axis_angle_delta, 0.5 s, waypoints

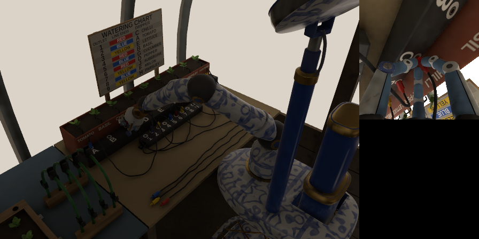R 679 196 86, 65 -4 -76, 76 7 65, 10, tips 0 -11 145, 12 6 146, -13 5 145. Base. Camera -322 887 1037, 55 -57 -62, -73 -68 -1

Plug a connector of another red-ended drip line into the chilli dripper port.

position: 0.6 -0.1 1.8; rotation: 0.39 0.90 -0.18 9.6; gripper: 2.2; thumb: 0.0 -0.6 0.2; index: 0.4 0.4 0.1; middle: -0.4 0.6 0.2
base: 0.0 0.0 0.0
